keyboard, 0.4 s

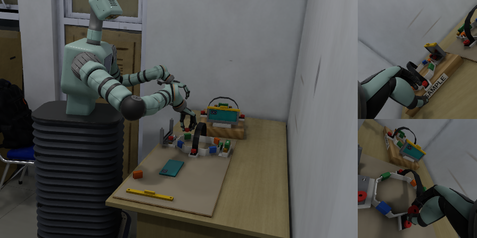R 74 552 1594, 1 100 -1, 89 0 46, 17, tips 13 22 105, 18 51 106, 3 52 105. L 58 530 2072, 30 95 -5, -94 31 16, 26, tips 13 -20 104, 18 -58 105, 3 -59 106. Base. Camera 685, 2 30 95, 100 -6 0

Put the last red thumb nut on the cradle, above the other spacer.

R> a31 f5 w85 q7 x15
